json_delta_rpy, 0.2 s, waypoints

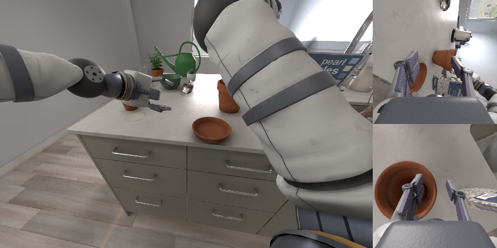R 371 -615 1081, 20 -54 -82, -94 -34 0, 50. L 466 -240 1056, 31 -85 -43, 16 -40 90, 70. Camera 94 -53 1213, 67 -49 -56, -59 -80 0

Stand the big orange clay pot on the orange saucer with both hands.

{"right": {"position": {"x": -0.2, "y": 1.4, "z": -10.0}}, "left": {"position": {"x": -0.3, "y": 0.0, "z": 0.3}}}
